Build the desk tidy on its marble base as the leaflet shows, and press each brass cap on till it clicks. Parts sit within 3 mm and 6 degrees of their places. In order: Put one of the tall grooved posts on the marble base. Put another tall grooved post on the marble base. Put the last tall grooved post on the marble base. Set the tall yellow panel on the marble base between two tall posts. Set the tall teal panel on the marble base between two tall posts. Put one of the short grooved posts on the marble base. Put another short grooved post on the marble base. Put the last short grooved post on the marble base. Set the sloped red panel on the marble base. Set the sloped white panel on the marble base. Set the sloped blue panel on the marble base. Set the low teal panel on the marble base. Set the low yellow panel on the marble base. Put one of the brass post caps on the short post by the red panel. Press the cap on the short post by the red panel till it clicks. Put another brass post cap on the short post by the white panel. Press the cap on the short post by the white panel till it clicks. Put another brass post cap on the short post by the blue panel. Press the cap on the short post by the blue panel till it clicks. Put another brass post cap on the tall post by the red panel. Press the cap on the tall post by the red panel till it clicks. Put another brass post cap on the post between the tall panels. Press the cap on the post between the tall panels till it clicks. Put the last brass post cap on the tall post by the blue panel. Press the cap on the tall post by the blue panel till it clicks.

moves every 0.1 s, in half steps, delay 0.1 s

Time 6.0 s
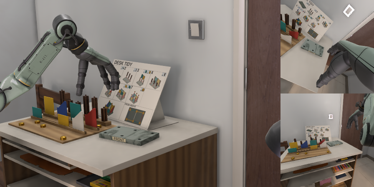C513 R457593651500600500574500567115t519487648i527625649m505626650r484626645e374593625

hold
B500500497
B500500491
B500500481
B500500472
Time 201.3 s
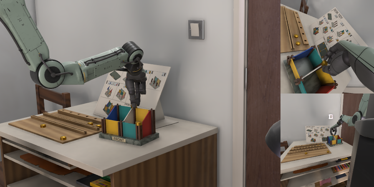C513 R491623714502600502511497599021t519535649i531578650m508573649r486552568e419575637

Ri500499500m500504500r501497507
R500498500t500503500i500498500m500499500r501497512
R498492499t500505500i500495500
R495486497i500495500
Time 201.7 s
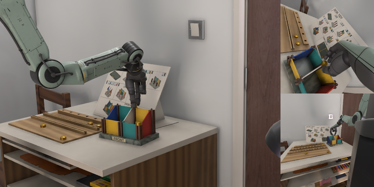C513 R491623714502600502511497599025t519534649i531579650m508577650r487549574e419575637

R496490499t500505499i499497500r500500501
Rt500501500i500499500
Rt500504499i500498499m500499500
R500500500t501508498i500495499m500496499r500500497
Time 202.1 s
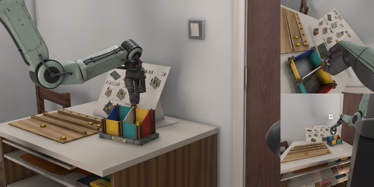C513 R490621714503600502511497599016t519539648i530575650m508574649r487549580e418576636

Rt500501500i500497500m500498500r500500501
Rt500501501i500497501m500496501r500500501
Rt500497501i500501501m500501501
Rt501507498i499497499m500497499r500500498
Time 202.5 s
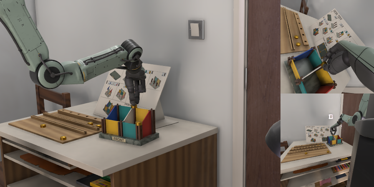C513 R490621714502600502511497599010t520542648i531571650m508571650r487548579e418576636

Rt501515495i499492497m500493497r500500496
Rt501517495i499491497m500491497
Rt500509497i499495498m500495498r500500496
Rt500501500i500499500m500501500r500500497
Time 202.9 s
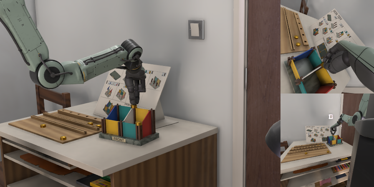C513 R490621714503600503511497599000t520552646i530566649m508566648r487549576e418576636

R500512500t500495502i500502501m500503501r500500497
R500520500r500501498
R498528499t500497502i500499500m500500501
R498538499t499489504i500501501m500502502r500500507
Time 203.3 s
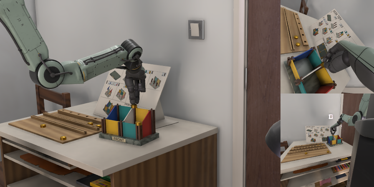C513 R490621714503600503511497599000t520553645i530568649m508567648r487549573e418575637

R500544500498500501500t499487504
R503504503498500501500t499485505
R503504503t498483505m501503502
Rt499488503
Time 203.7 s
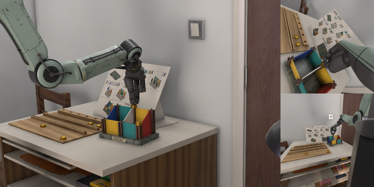C513 R490620714503600503511497599000t520549647i530569650m508568650r487549579e419575637

Rt500500499m500501500
Rt501504499i501500500m500499499
Rm500499499
R498500499t500500499i501504500m500503500
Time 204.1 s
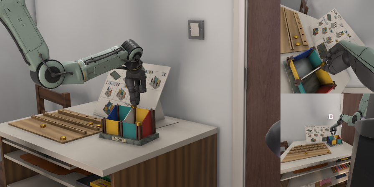C513 R491621714503600503511497599011t519539649i530569650m508570650r487549580e419575637

R495500495t500502500i500500499m499500500
R493500496t500503500i500499500
R495498497t500504499i499497499m500498499
Rt501506498i499497499m500497498r500500498
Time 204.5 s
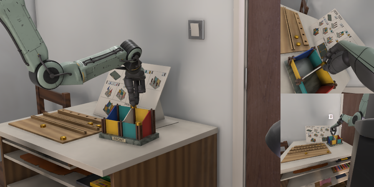C513 R490621713503600503511497599009t519542649i531570650m508571650r487549580e417576636

Rt501506498i499497499m500496498r500500496
R500508500t501506498i499497499m500495498
R500516500t501506498r500500496
R499522498t501507498i499496499m500495498r500500497
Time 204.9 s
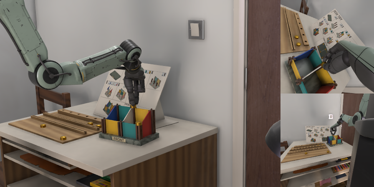C513 R490621713503600503511497599005t520545648i531568650m508571650r487549577e417576636

R497530497t501508498m500494498r500500497
R497538497t501509497i499495498r500500497
R498548499m500493497r500501497
R495550497t501504499i500497499m500495498
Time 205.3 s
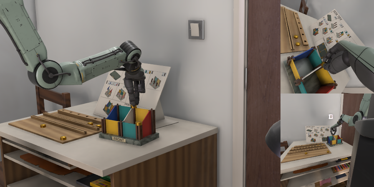C513 R490622714504600504511495599004t519546647i530568650m508571650r487549572e418576636

Rt501502500i500498500m500497499r500501500
Rr500500502
hold
hold
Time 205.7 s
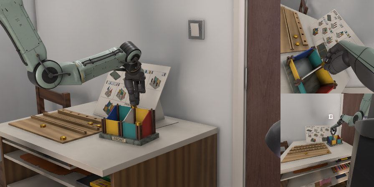C513 R490622714505600505511495599005t519546647i531568649m508571650r487550571e418576636

R495522497t501501500i500499500m500498499
R495500497t500501500m500499500
R498498499t500499500i500500499m500500499r500500499
Ri500501500m500501500
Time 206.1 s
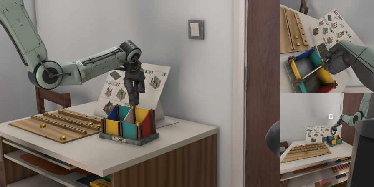C513 R490621713503600503511497599005t519545647i531568650m508571650r487550573e417576636

R497500497t500499500i500502500
Rt500498500m500502500
Rt500496500i500504500m500504500
Rt500491501i500510500m500509499r500499503
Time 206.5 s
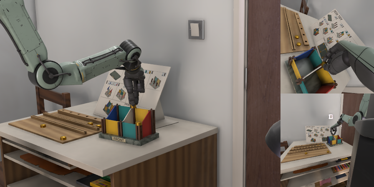C513 R489621713503600503511497599008t519544647i531570649m508573650r487550572e417576636

Rt501491501r500499505
Rt501493501m500504500r500499506
Rt501496501i500501501r500500505
R500500500m500499500
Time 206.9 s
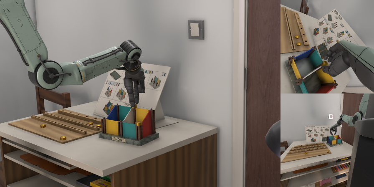C513 R490621713503600503511497599026t519535648i531580649m508581650r487549576e417576636

R501510502m500499500
R501516504t500502500i500498500m500498500r500500501
R501512502t500506500i500495500m500495500
Rt500505500i500494500m500495500
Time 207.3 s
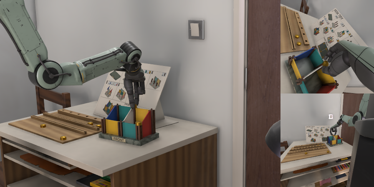C513 R490623713503600503511497599027t519533649i531579650m508580650r487549579e417576636

Rt500505500i500494500m500495500
Rt500499500m500500499
Rt501507498i499496499m500497499r500500499
Rt501515496i499494498m500495498r500500496
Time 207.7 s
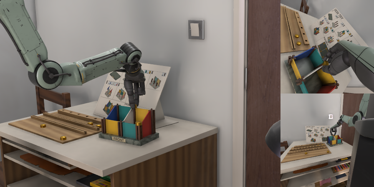C513 R490623713503600503511497599019t519536649i531574651m508576650r487549580e417576636

hold
Ri499493498m500494498r500500496
Rm500493498r500500497
Rr500500497
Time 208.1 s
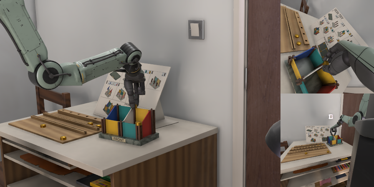C513 R490624713503600503511497599017t519539649i531573650m508576650r487549576e417576636

Rr500500497
Rt502513496r500501497
hold
Rr500501497
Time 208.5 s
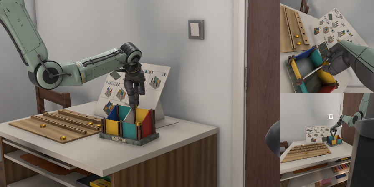C513 R490624714503600503511497599017t519538649i531573650m508576650r487549572e417576636

R500498500
R500490500r499501497
R500478500
R500460500
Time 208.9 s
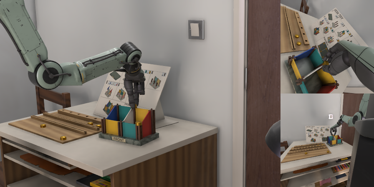C513 R490623713503600503511497599017t519538649i531573650m508576650r487550569e417576636

R498446499500498500500
R491442490500494500500
R482448480500488500500m499493497r500501500
R467470466500478500500t502515496i498492497m499492497
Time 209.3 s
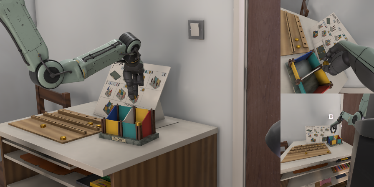C513 R489612713503600503509497600017t519539648i531573650m508576650r486551568e418576636

R456492454500472500500t503517495i498491497m499491496
R444514443500466500500
R439526438498464501500t503518495
R442532442499464502500
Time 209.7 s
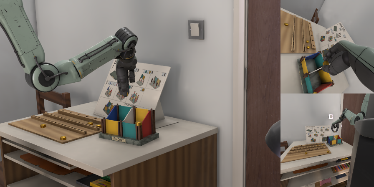C513 R480609703504600504489496599016t520539649i531573650m508575650r486552568e414578632

R450532448501464502500
R468538461500464500500
R488544479498464501500
R510548499498464501500
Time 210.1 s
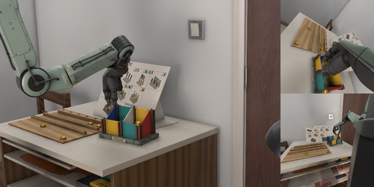C513 R469616692503600505463496593016t520539649i531573650m507575650r486552568e408580627

R529548515498468501500
R533542520500476500500
R526534518500482500500
R515522510500490500500
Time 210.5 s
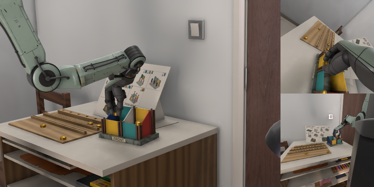C513 R474627694502600505442497582016t520539649i531573650m507575650r486552568e418577632

R507512504500496500500
R502506501t501515495i498492497m500493497
Rt501512497i499493498m500494498
hold
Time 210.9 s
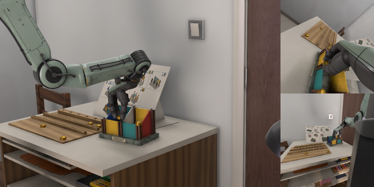C513 R476630696501600505438497578016t520539649i531573650m507575650r486552568e422575634

R500500500
Rt502513496
hold
hold
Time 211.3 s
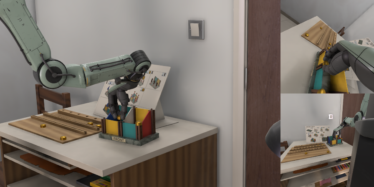C513 R476630696501600505438497578016t519538649i531573650m508575650r486552568e421575634

R504504499
R506506498
R503508497
R501510498
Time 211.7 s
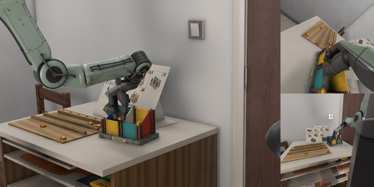C513 R477631696501600505438497579016t519538649i531573650m508575650r486552568e422575634

R500506500
hold
hold
hold
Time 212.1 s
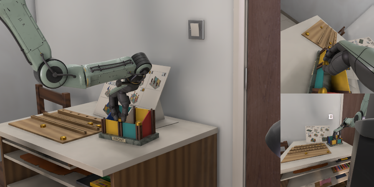C513 R477632695501600505438497579016t519538649i531573650m508575650r486552568e422575634

hold
R500502500
R500506500t501509497i499495498m500495498
Rt500503499i500498499m500498499
Rt500499500i500501500m500501500
hold
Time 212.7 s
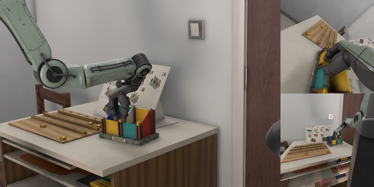C513 R477633695501600505438497579017t519538648i532573650m508575650r486552568e422575634

Ri500501500m500501500
Rt500499500i500501500m500501500
Rt500497500i500503500m500503500
Ri500504500m500504500
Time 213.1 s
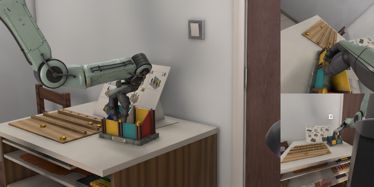C513 R477633695501600505438497579020t519536649i532575650m508577650r486552568e422575634

Ri500503500m500502500
Ri499502500m500499500r500498505
R500498500t500503500i499497500r501497512
R502492499t500505500i499495500m501495500
